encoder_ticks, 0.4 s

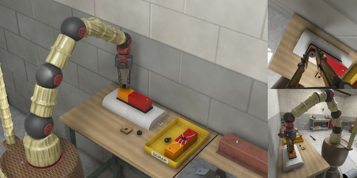R joints -11 25 13 88 0 54 151, 647 126 138, 0 0 -100, 64 -77 0, 24. Torso joints 143. Camera -635 -1318 1460, 56 60 -57, 73 -69 0
1919,2331,2195,3051,2051,2657,3769,24,143

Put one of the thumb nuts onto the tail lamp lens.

1918,2334,2194,3047,2048,2664,3805,34,143
